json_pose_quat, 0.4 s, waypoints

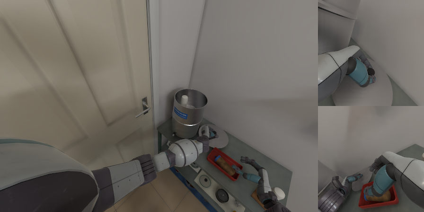R 556 -285 143, 54 75 -39, 81 -58 0, 65, tips 22 15 154, 30 101 155, 5 101 155. L 809 -150 42, 52 -67 -54, -79 -61 0, 11, tips 21 -36 153, 23 -80 154, 9 -56 78. Base. Camera 101 34 857, 68 30 -67, 41 -91 0
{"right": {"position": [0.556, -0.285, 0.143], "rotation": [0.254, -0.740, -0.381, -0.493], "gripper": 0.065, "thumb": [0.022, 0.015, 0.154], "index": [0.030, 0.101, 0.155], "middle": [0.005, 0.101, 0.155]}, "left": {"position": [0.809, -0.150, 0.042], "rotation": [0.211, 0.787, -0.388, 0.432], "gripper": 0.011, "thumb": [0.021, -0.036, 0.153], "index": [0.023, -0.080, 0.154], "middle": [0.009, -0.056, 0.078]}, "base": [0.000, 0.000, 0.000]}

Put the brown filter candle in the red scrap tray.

{"right": {"position": [0.546, -0.311, 0.183], "rotation": [0.197, -0.807, -0.409, -0.378], "gripper": 0.076, "thumb": [0.022, 0.010, 0.154], "index": [0.030, 0.107, 0.155], "middle": [0.005, 0.107, 0.155]}, "left": {"position": [0.810, -0.151, 0.042], "rotation": [0.210, 0.786, -0.388, 0.432], "gripper": 0.000, "thumb": [0.023, -0.064, 0.143], "index": [0.028, -0.052, 0.144]}}
